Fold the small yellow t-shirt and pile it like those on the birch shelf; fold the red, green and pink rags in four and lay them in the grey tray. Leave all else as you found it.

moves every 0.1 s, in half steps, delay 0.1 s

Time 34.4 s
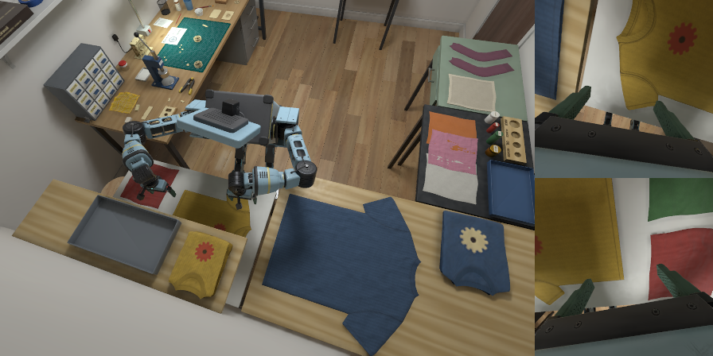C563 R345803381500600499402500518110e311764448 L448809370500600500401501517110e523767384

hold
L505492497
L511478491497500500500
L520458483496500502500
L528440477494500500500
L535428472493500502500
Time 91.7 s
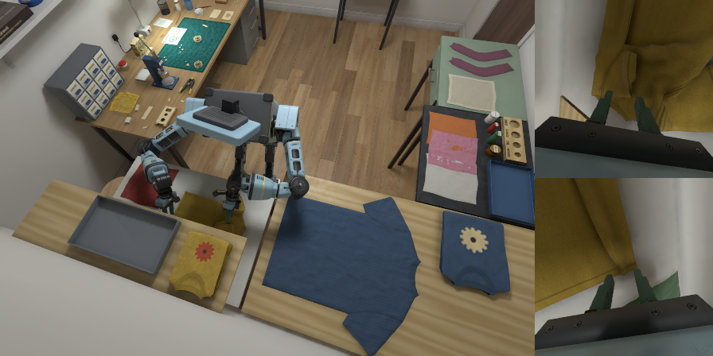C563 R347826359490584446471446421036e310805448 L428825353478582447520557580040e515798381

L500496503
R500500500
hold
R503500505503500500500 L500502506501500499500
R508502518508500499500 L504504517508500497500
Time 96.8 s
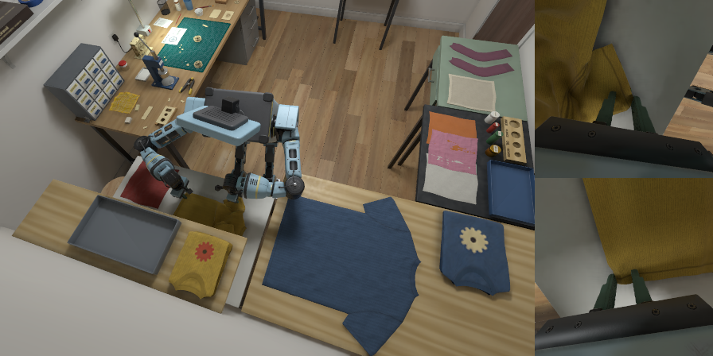C563 R359844395500600500470500405027e307801452 L434844387500600500529500596028e511797381

R500504500500500500497 L500504500500500500497
R500504500500500500508
L500504500500500500497
L500504500500500500490
R500502500501500499496 L500504500500500500497
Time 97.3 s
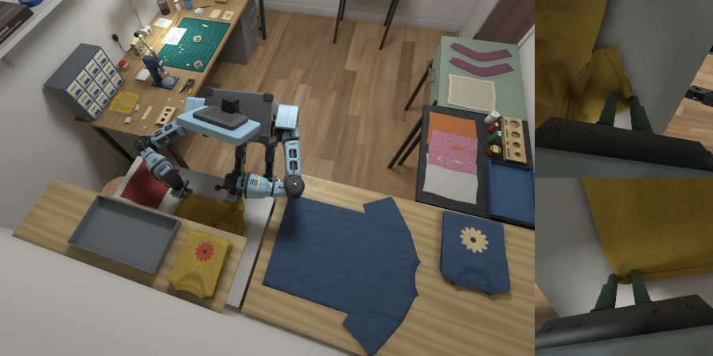C563 R359844395500600500470500405025e307801452 L434844387500600500529500596023e511797381

L500504500500500500505
hold
hold
R500504500500500500496 L500502500500500500497
hold
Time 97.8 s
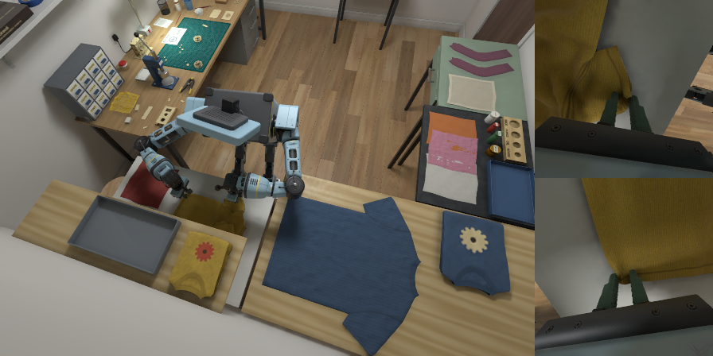C563 R359844396500600500470500405021e307801452 L434844387500600500529500596021e511797381

L499504499501500499497
hold
R500504500500500500496 L500502500500500500497
hold
hold
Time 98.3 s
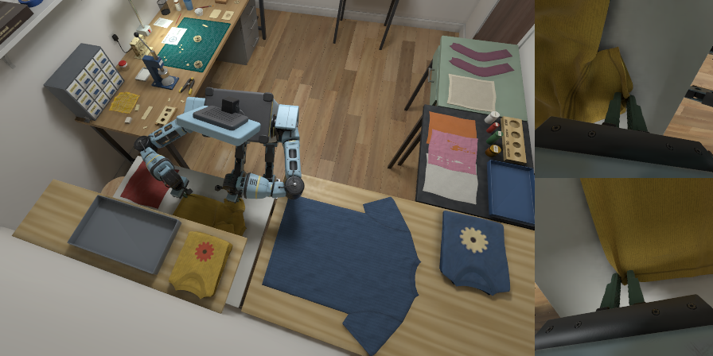C563 R359844395500600500470500405014e307801452 L434844387500600500529500596012e510797381

hold
R500504500500500500496 L500504500500500500497
hold
hold
hold
R500504500501500499497 L500504500500500500497
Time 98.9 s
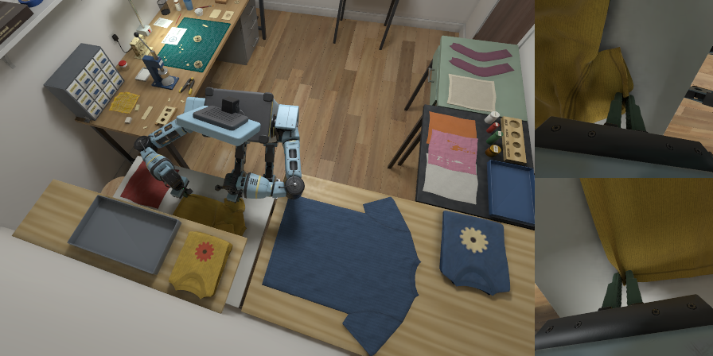C563 R359844395500600500470500405010e307801452 L434844387500600500529500596009e511797381

hold
L500504500501500499504
hold
L499502499500500500495
hold
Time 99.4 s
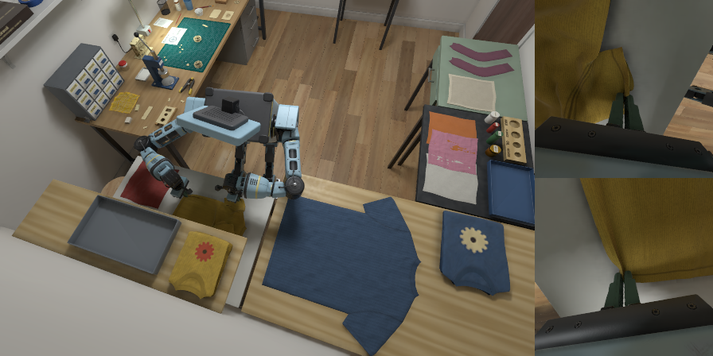C563 R359844395501600500470500405005e307801452 L434844387500600500529500596005e510797381

L500504500
hold
hold
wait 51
R500500503 L501498501
R502498510 L504492504501500501500
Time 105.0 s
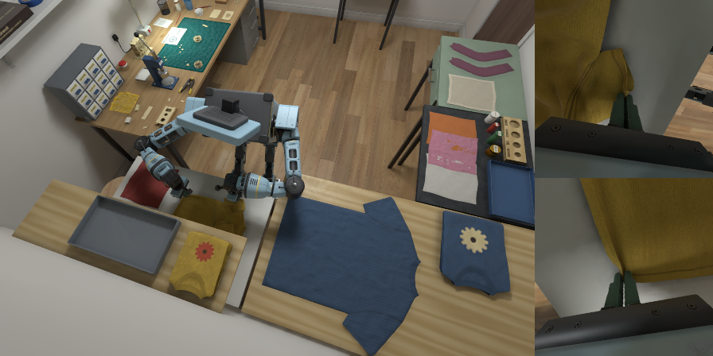C563 R359844396501600500470500405005e307801452 L434844387500600500529500596003e511797381

R504494517499500499500 L506484508
R507490522 L509476511502500504500
R509488526500500497500 L511472515
R509486529500500497500 L512472516502500504500
R509488532498500496500 L513470519502500504500
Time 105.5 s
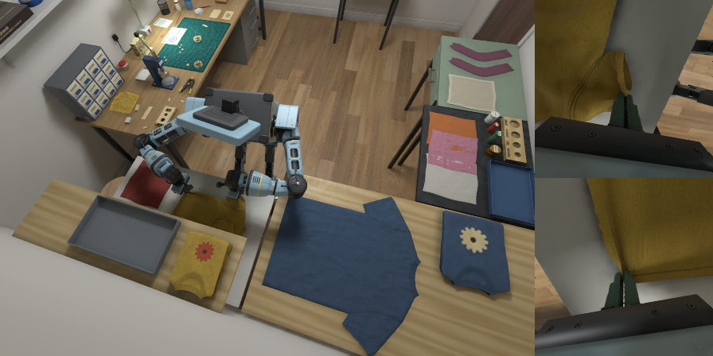C563 R360842401502600499470500405004e306800455 L437838390497600501529500596003e513795381

R511490533 L514468518502500504500
R509490535 L513468519e514480499
R511492536501500499500e491486519 L513470522501500501500e511478499
R511492539 L513468525501500501500
R511492539500500497500 L513468525502500504500
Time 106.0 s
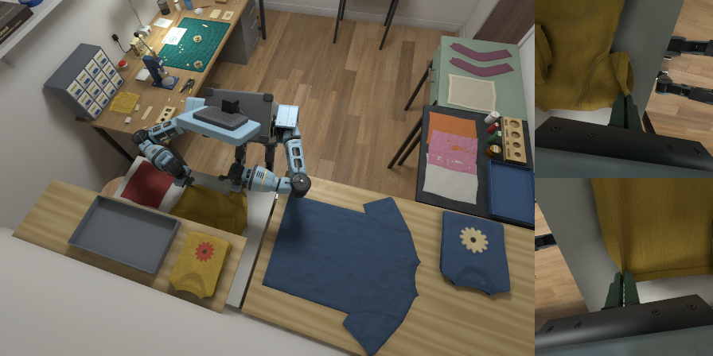C563 R363839410504600499470500405004e303798460 L440830395494600502529500596003e517791381

R511494536 L513470525
R511496533 L511474523
R509498526 L508480518
R507500517 L506488511501500501500
R502500507 L502494504
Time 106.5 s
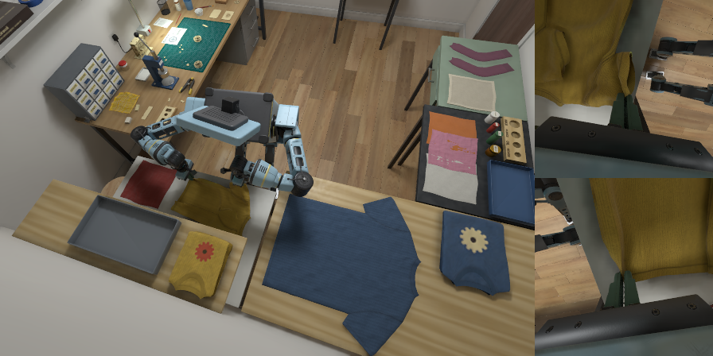C563 R366838419505600498470500405004e302796465 L443823401492600502529500596003e519787381

hold
L500500500
R500500500
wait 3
L503496505
L506492511
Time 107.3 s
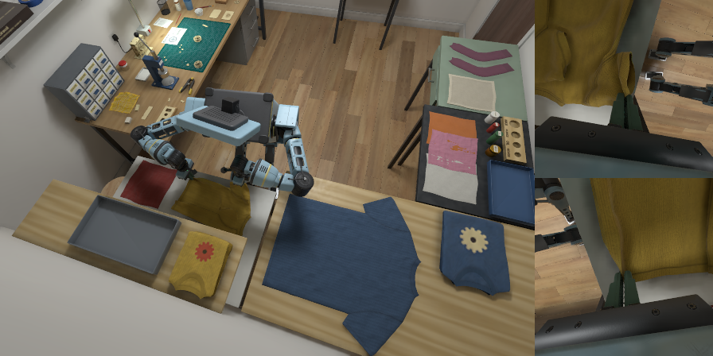C563 R366838420505600499470500405004e302796466 L443823401492600503529500596003e520787381

L509488514
R500498500 L509484514
L509482514
L509482511501500501500
L506482505
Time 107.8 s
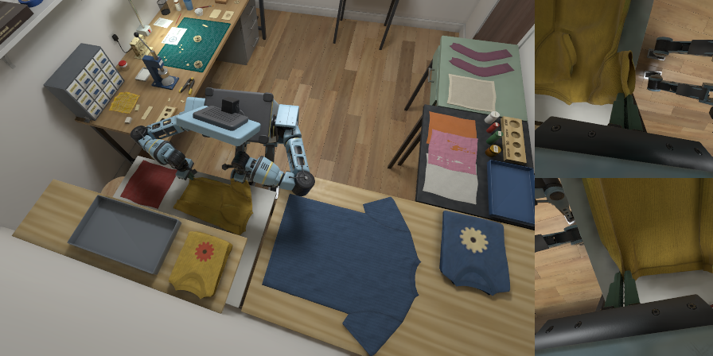C563 R366838420505600499470500405004e302796465 L445819405491600503529500596003e521785381

R500498500 L503484503
R500496500501500499500 L501486501
R500496500504500498500 L498488496503500500500
R499496499504500498500 L495490488504500498500
R498494493507498498500 L493492478505502497500
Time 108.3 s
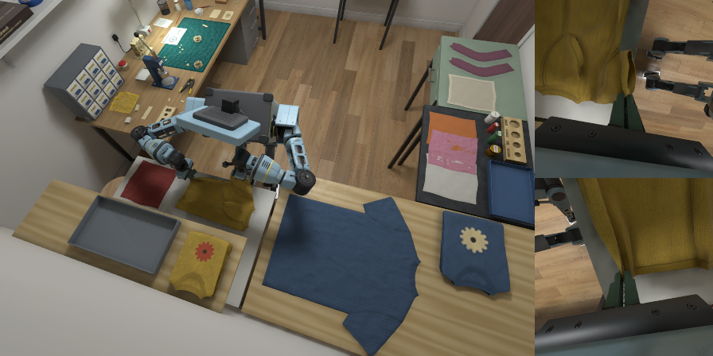C563 R366837420506600500470502405004e302796465 L446815405491599504529499596003e521783381

R496490489507498498500 L490492469505502497500
R496490489507500498500 L488492463504500498500e500484500
R495490488508500497500 L486492458504500498500e499470501
R496490486508500497500 L484492454504500498500e494478500
R496492486507500498500 L483496456504500498500e487488499
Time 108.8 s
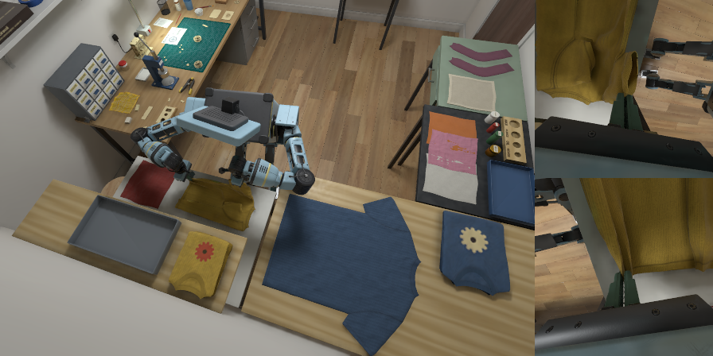C563 R365834417508599507471509405004e303796461 L443812395493599509530493595003e519779381

R496496486507500498500 L485498457505500497500e486498498
R495498488507500498500 L486498461505500497500
R495500488508498497500 L486504464505500497500
R496500489508498497500 L486508464507502495500
R496502489510500498500 L488514463508502497500e480496498
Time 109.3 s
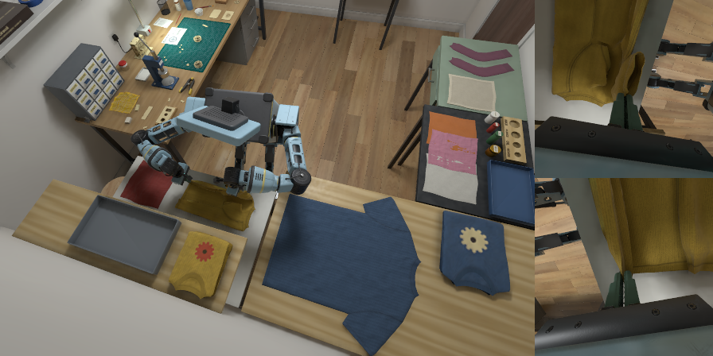C563 R364833413510599514472516405004e304796458 L439812386496599514530487595003e516779381

R496502489510500498500 L488518463508500497500e482486500
R496502489508500497500 L488518463508500497500e482492500
R495502488508500497500 L486520464508500497500
R496502489508500497500 L487524467508500497500
R496502489507500498500 L488524471507500495500
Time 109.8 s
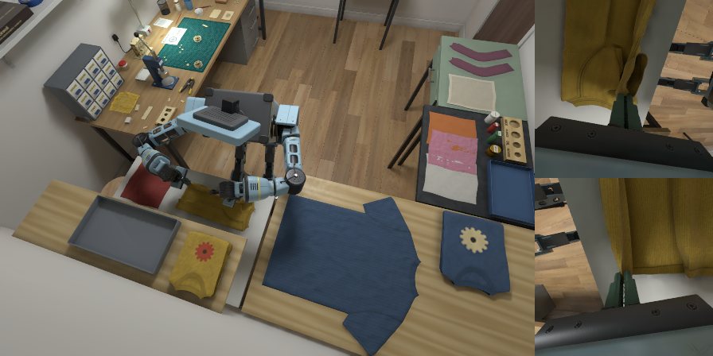C563 R363834410513596523473526407004e306798454 L436817375500597524530477593003e508780380

R495504490508498499500 L490524472505500497500
R497504492510498498500e505494486 L490524475505502497500
R498504490508500497500e504492490 L491526476505502497500
R498504490507500498500e504492490 L493528478505500497500
R498506493507500498500e504494490 L493530478505500497500
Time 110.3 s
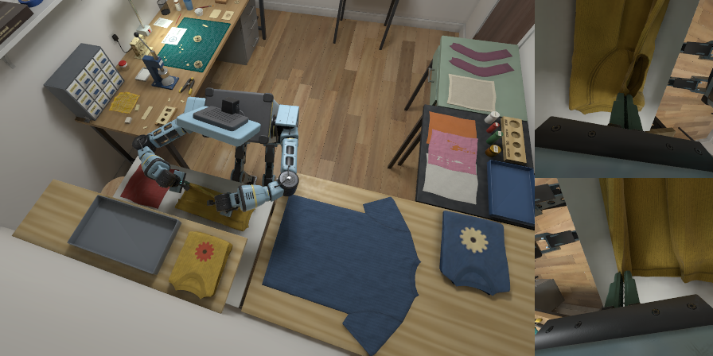C563 R362834407515594530474533409004e307797450 L433824368503595530530471591003e501783380

R498508493508500497500 L493532481508500497500
R497508492508500497500 L492530482507500498500
R498508493507500498500 L492530485505500497500
R498508496506500500500e502494494 L495528488
R498506496504500498500e501488496 L497522492503500497500
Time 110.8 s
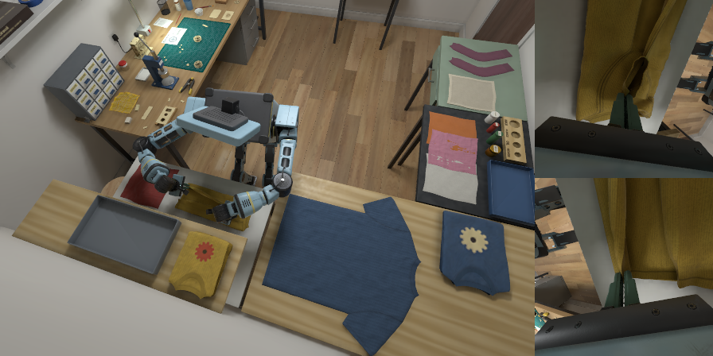C563 R361836405517592537475540412004e308798448 L431832363505593536529464589003e495787380

Re500488497 L500514494
L499508499
R500500500500500500500
hold
hold
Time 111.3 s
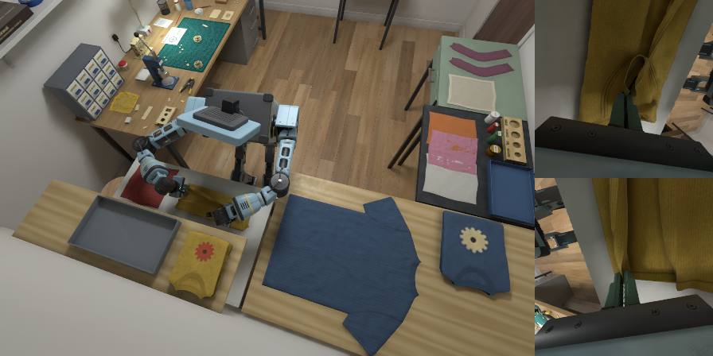C563 R361837405517591538475542413004e308796447 L431835362507593537529463588003e493788381

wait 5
R499504501 L502502491
R499506501 L505504483
R500506503 L506506478
R501504501 L504506480
R501504501 L502504489
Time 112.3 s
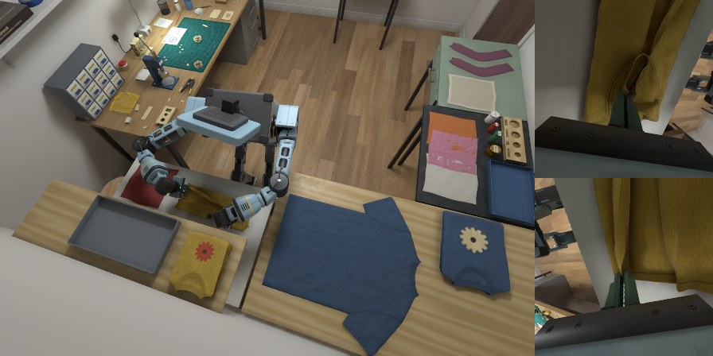C563 R361838405517591538475542413004e308796448 L432836359506593537529463588003e492789381

hold
hold
hold
hold
R500500500500500500504 L501500499501500501510
L501500499501500501506
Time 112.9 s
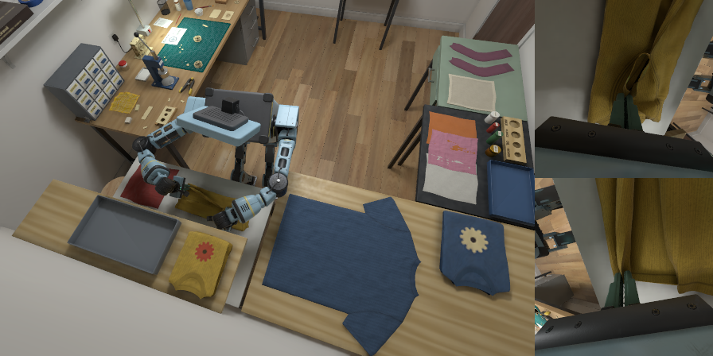C563 R361839405517591538475542413004e308796448 L432836357506593537529463588003e491789381

hold
L497500500
hold
L500500500
R500498500500500500508 L501500499499500499508
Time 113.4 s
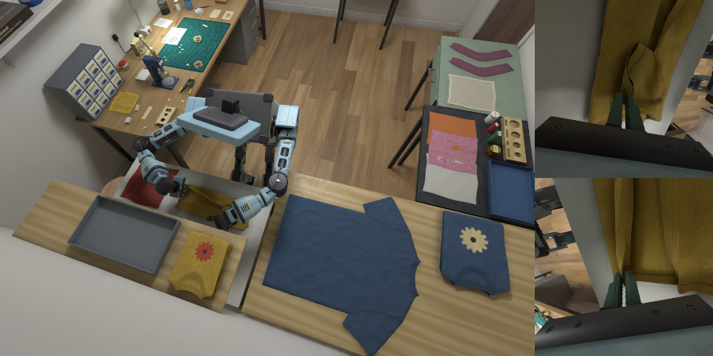C563 R361839405517591538475542413007e308796448 L432836357506593537529463588007e491789381

hold
R499500499
R499500499
hold
hold
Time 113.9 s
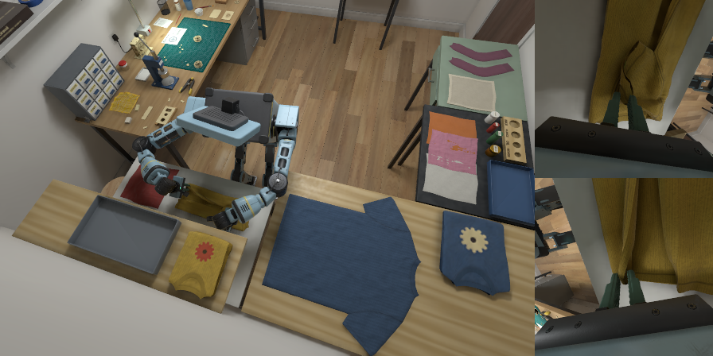C563 R361838405517591538475542413015e308796448 L432836357507593537529463588015e491789381

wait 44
R500500500500500500507 L500500500500500500507
L499498499
R498500493499500501507 L498498493499500501509
R493498481493500502500 L495498482495500503500
R491498471489500504500 L491498471489500504500
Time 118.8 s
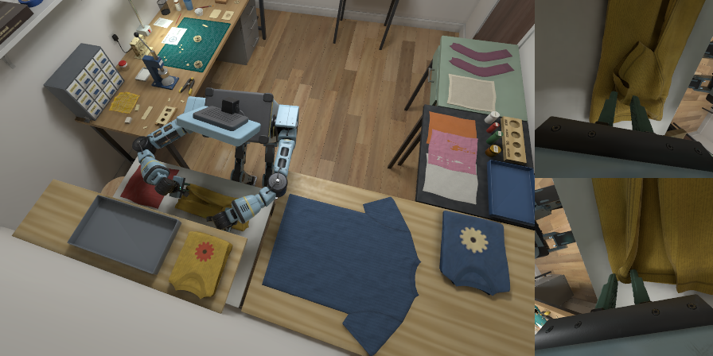C563 R361838404517591538475541412024e309796447 L432836356506593536529464589024e490788381

R489496467485500505500 L488494468486500504500
R490494469483500507505 L490492469486500504504
R490488481482502508500 L495488482485500502500e508480499
R493482493481502510500 L501482493482500503500
R493472499481500510500 L504472498482500503500
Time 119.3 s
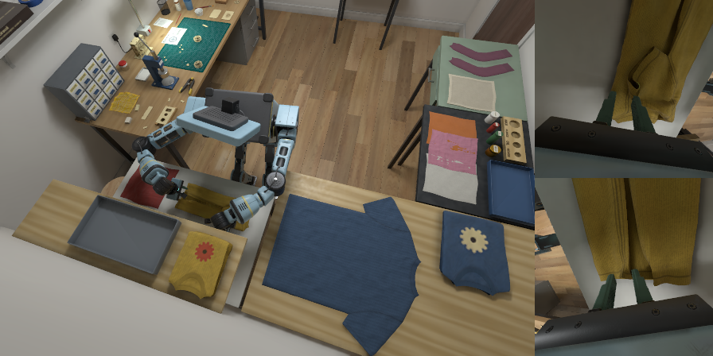C563 R358836397512596524472526408029e308794448 L429834349503597523530477593028e491784381

R493464502481500510504 L504464501482498503505
R493456505481500510500 L505456507482498503500
R492450512482500508500 L509448511482500503500
R494440519482500508500 L513442519482500503500
R496444520485500508500 L514446520485500502500
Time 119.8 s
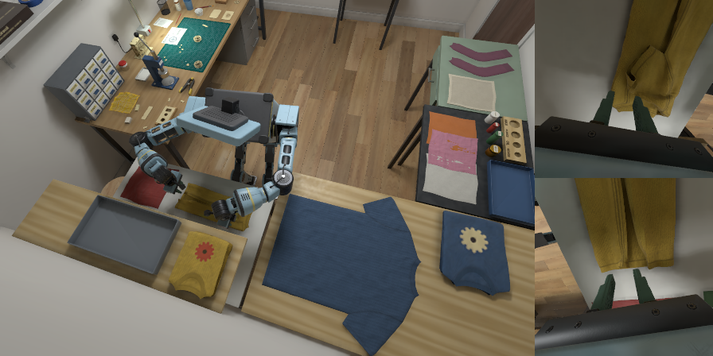C563 R356825399503600506471506405033e305789453 L431822351501600506529494595033e501777381

R498468511490500505500 L509468514492500501500e524478503
R499492501497502503503e498490506 L502490504497500500503e508486499
hold
L500500500
hold
